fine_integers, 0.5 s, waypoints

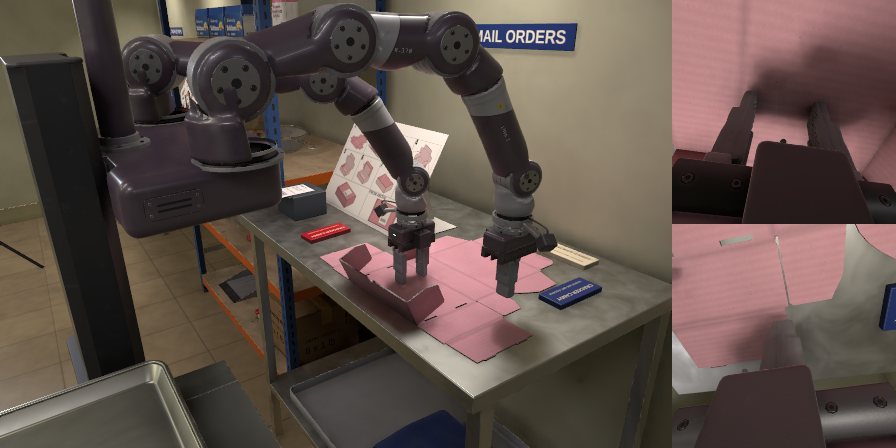R 518 -299 66, 0 1 -100, 100 0 0, 0. L 482 -69 15, 0 0 -100, -100 0 0, 50. Base. Camera -204 -871 560, 49 79 -37, 84 -54 -4
51768,-29910,6605,-22175,-22123,-37,0,48225,-6904,1485,-22215,22210,-18,4992,0,0,0

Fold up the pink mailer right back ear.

55041,-31640,3661,-22248,-22196,-76,31,48158,-6859,706,-22128,22142,24,5012,-53,-4,-2
